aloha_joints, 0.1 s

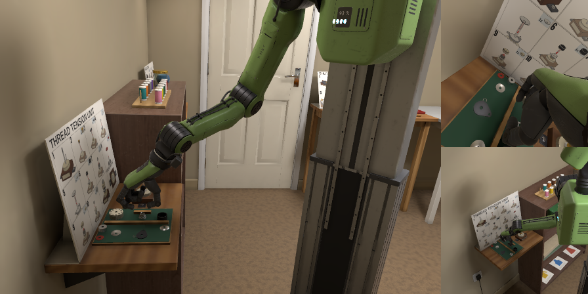R joints -10 26 91 -56 51, 410 -379 56, -2 4 -100, 76 -65 -4, 19, tips 17 23 106, 17 71 108, 6 44 74, -10 40 66. Torso joints 887. Base. Camera 848 272 516, -71 -61 -34, -66 75 4
[-0.170, 0.456, 1.591, -0.979, 0.894, 0.20, 0.017, 0.023, 0.106, 0.017, 0.071, 0.108, 0.006, 0.044, 0.074, -0.010, 0.040, 0.066, 0.887, 0.000, 0.000, 0.000]

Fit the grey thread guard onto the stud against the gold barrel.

[-0.140, 0.399, 1.547, -0.888, 0.723, 0.20, 0.017, 0.023, 0.106, 0.017, 0.071, 0.108, 0.006, 0.044, 0.075, -0.010, 0.040, 0.066, 0.887, 0.000, 0.000, 0.000]
